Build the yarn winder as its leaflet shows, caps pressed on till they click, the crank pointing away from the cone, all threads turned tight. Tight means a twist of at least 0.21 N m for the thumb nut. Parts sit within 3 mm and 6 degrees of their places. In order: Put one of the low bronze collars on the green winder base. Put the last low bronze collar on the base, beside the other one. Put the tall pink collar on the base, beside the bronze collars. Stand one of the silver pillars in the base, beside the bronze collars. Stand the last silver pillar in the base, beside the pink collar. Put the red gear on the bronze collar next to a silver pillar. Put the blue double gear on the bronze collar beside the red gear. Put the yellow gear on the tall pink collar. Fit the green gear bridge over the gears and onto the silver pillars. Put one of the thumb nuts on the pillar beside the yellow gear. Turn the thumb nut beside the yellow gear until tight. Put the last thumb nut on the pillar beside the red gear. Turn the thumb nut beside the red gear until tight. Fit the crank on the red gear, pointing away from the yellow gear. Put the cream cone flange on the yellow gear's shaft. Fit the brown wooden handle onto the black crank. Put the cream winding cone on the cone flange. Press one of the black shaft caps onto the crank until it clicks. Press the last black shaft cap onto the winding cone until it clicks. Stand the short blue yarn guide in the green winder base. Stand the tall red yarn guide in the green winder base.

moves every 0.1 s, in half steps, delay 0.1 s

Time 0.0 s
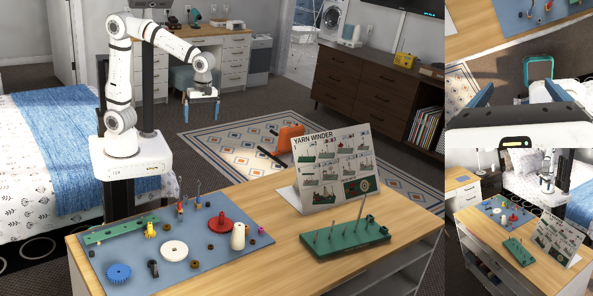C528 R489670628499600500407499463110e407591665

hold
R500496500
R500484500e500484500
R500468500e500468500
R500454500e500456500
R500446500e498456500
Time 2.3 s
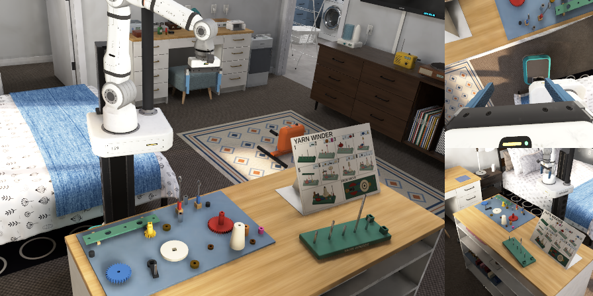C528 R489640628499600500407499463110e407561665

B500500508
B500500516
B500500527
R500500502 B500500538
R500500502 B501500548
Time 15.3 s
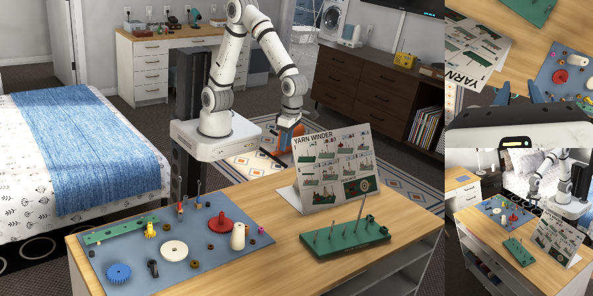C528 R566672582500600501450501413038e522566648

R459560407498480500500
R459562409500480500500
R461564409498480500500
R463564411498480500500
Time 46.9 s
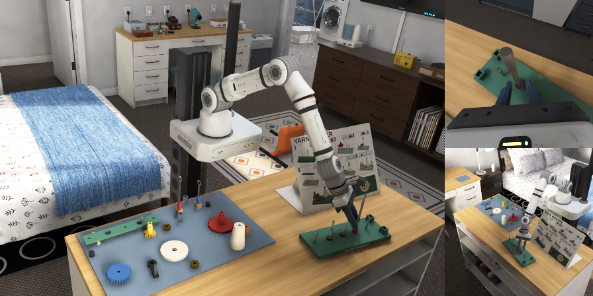C528 R633721547552581474456500410030e561606611

R429426511503526506500
R417450513505534507500
R415470514505536507503
R417486513507536507500
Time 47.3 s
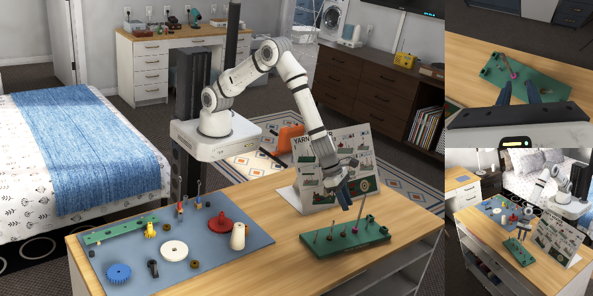C528 R621706549545583468442500418030e552592618

R421492513507534507500
R419494513507536507500
R415494514509538507500
R413494516509538507500
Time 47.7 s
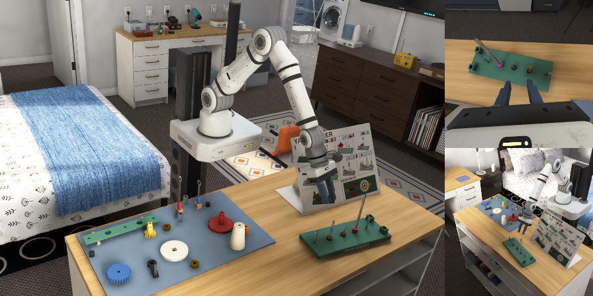C528 R605703552532587462424500435033e546585623

R411492514511538506500
R408492517511540506503
R408492517511542506500
R408492519511540504500
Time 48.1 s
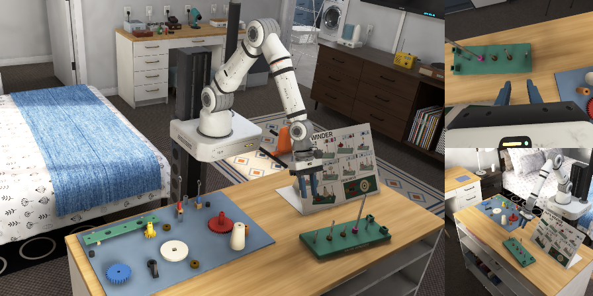C528 R587702555518590462410500457033e540579627

R409490517511540504500
R410492519511540504500
R410492519511540502500
R410492519510540500500
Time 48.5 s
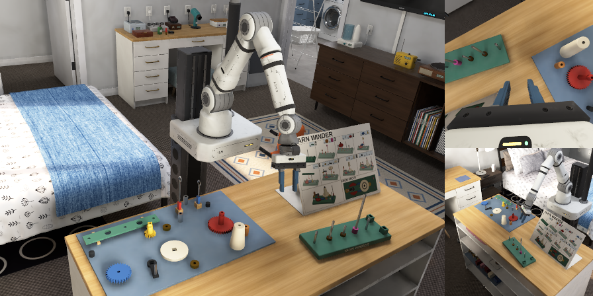C528 R568700559505593465401500484036e533575630

R410490519512540500500
R410490519512540500500
R412492520512540500500
R412490520510540498500
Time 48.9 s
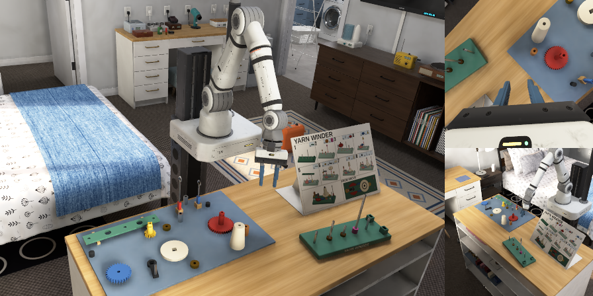C528 R550698563497596472401500512036e525572633

R412490520512540498500
R412490520512540496500
R412492520510540496500
R412490520510540496500
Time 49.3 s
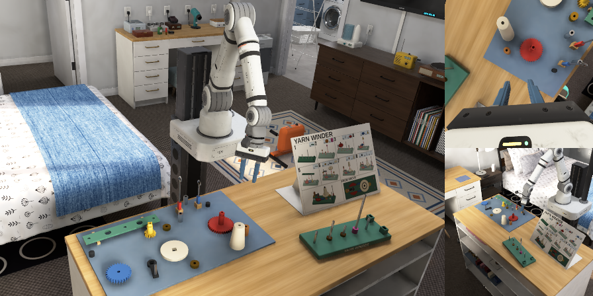C528 R533696567492598481408500539036e518569636

R412490520510540496500
R412490518509540494500
R414492520509540494500
R414490520509540492500
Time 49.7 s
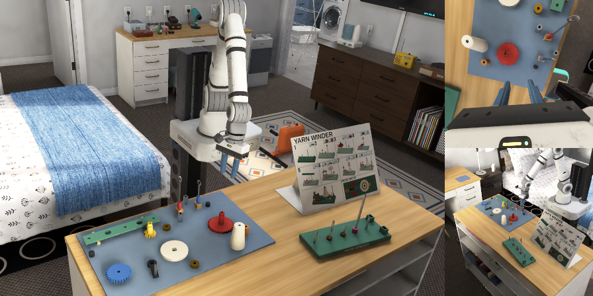C528 R515695571492599490422500563036e511567638

R414490520507540493500
R412490518507538493500
R408490521507538493500
R410498519505534493500
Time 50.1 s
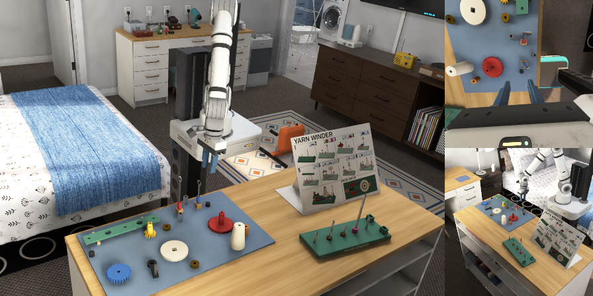C528 R498693575496600497443500582036e504567640

R420516517503524495500
R439544512502514498500
R466576505502506500500
R486598502
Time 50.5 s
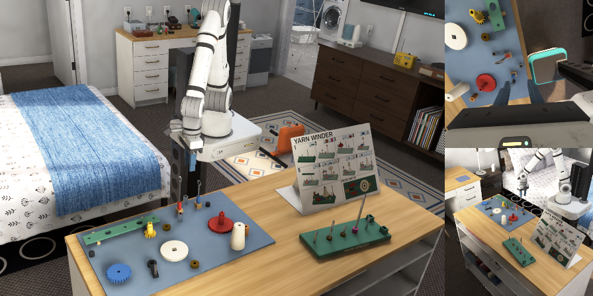C528 R482696579500600500459500591036e497568638

R496606501
R498594502
R500568502
R500538500
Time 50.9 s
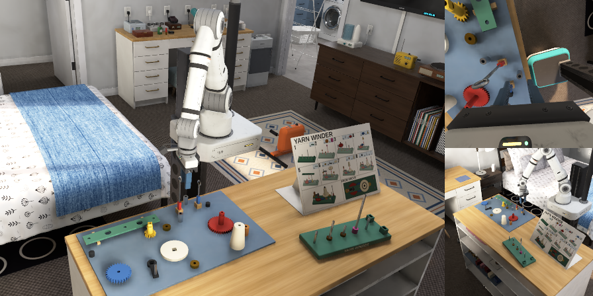C528 R480715579500600501459499591036e492576622

R502516500
R500504500
hold
hold
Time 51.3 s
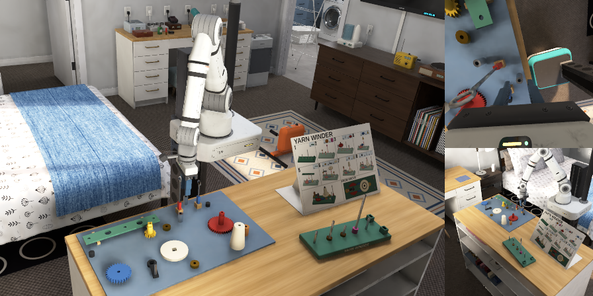C528 R480721579500600500459499591036e491579618

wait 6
R503516504
R505532505
R505546505
R502548502
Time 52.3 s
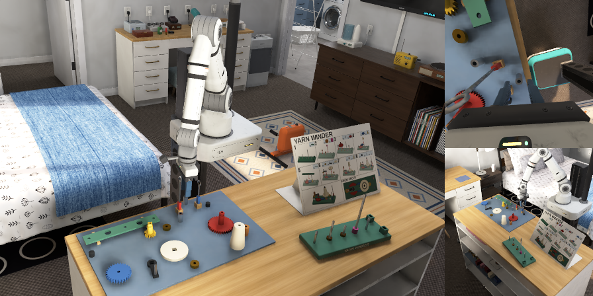C528 R481724580500600501459499591036e491580616

R500540502
R500526500
hold
R500504500
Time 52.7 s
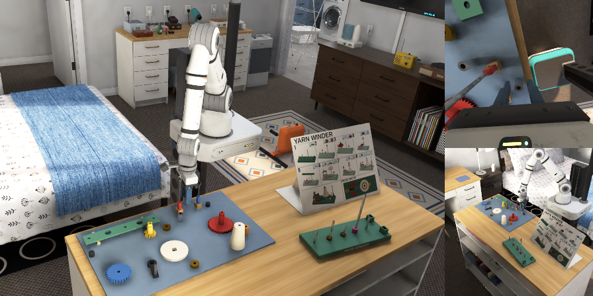C528 R481731580500600501459499591036e489586609

R500500500
hold
hold
R500500500500502500464
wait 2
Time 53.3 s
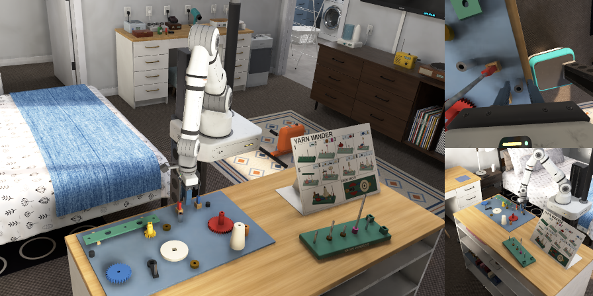C528 R481732580500600500460499591035e489586609

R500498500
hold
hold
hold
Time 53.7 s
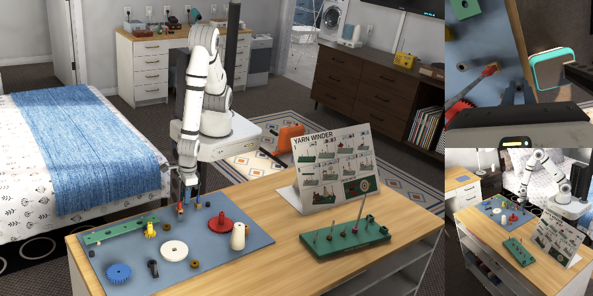C528 R481732580500600500460499592017e489586609

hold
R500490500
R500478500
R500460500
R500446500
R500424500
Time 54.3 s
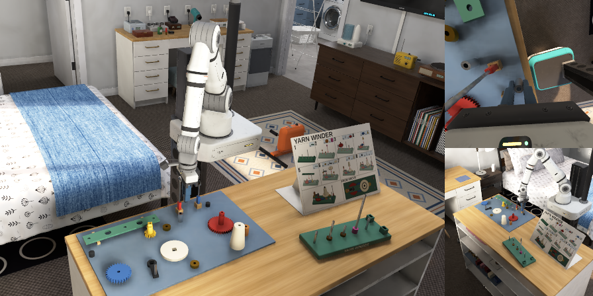C528 R481728580500600500460500592018e490583612

R500404500
R500388500
R502386500
R513398494
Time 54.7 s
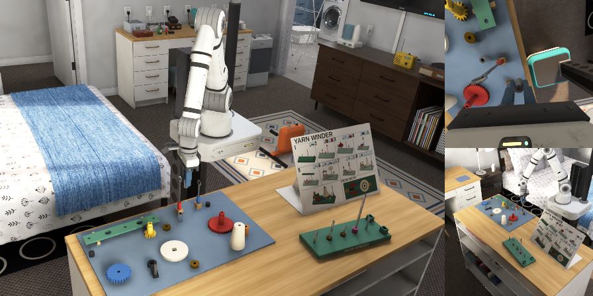C528 R481710580500600500460500592017e494573627

R528416487
R553448477
R574476468
R593502459
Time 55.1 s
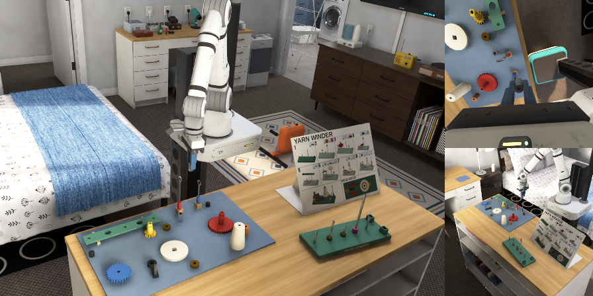C528 R486693577499600500460500592017e499567640

R600514453
R606522454500498498500
R606522454
R606522453
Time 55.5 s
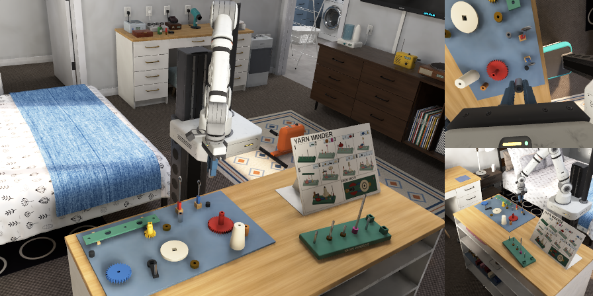C528 R506694569499600501460499592017e506569633

R606522453
R606524454
R606524454
R606524453
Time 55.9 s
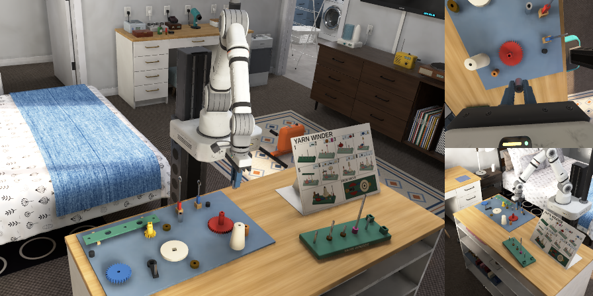C528 R527699559499600501459499591017e515575624

R604522453
R604522455
R604522455
R606522454
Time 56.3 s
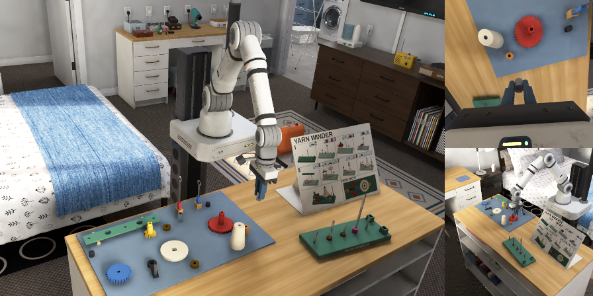C528 R548703550499600501459499591017e526582615

R606522453
R604522455
R602522455
R602522455
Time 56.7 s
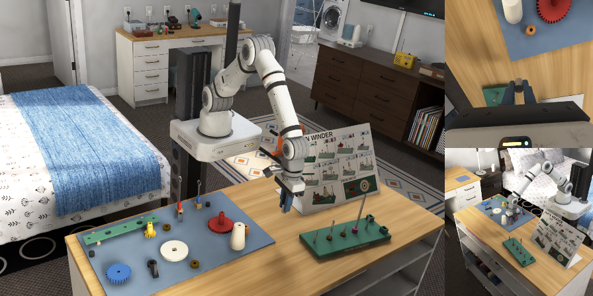C528 R569707540499600501459499591017e538593607

R599520458
R581516465
R560512472
R538506482
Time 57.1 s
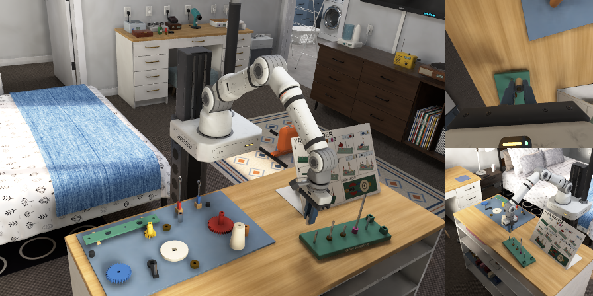C528 R588711532499600501459499591017e548607601

R523504490
hold
hold
hold
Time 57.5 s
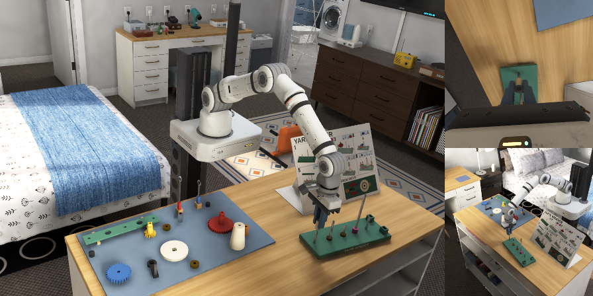C528 R594713529499600500459499591017e551611599

hold
R500500500
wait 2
R500504500
R502508502
R502512502
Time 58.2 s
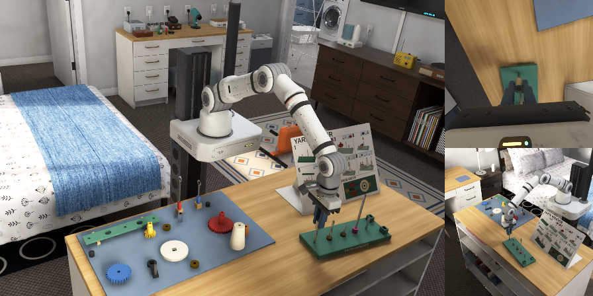C528 R594713529499600500459499591017e551612599

R500514502
R500514500
R500512500
R500516500
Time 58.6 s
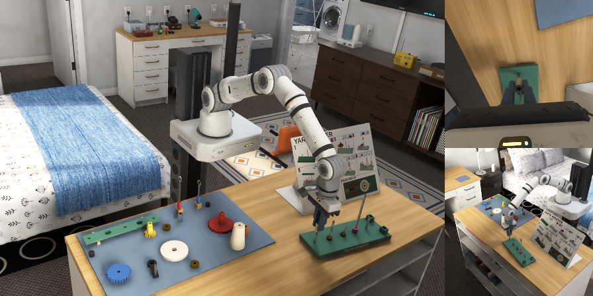C528 R594716529499600500459499591017e552613599

R500524500
R498538500
R500548500
R500546500
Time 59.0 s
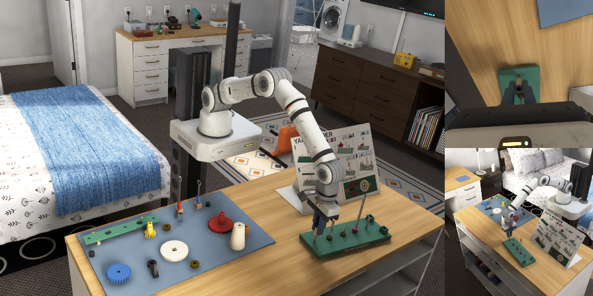C528 R594721529499600500459499591017e553616597

R500534500
R500520500
R500512500
hold
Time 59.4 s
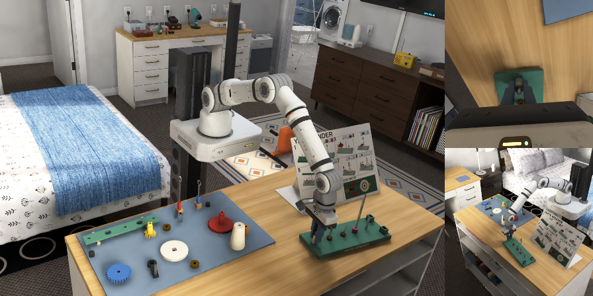C528 R594728529499600500459499591017e554620596

hold
R500502502500498500511
hold
hold
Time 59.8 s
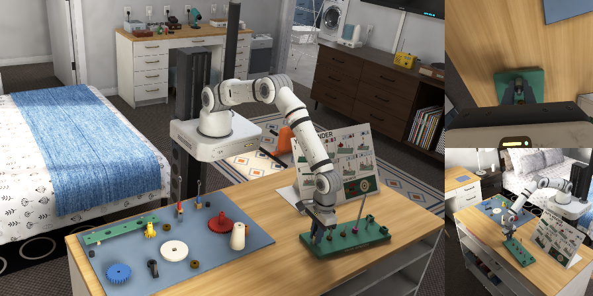C528 R594729529499600500459499591018e554620596

R498500500
R498498500
R500484500
R500470500
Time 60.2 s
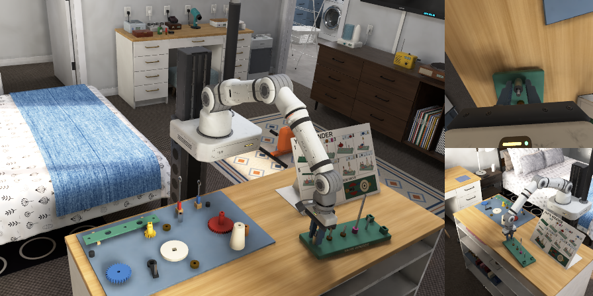C528 R594729529499600500459499591028e554620596

R500460500
R496460501
R484456503500502500500
R467452507500504500503
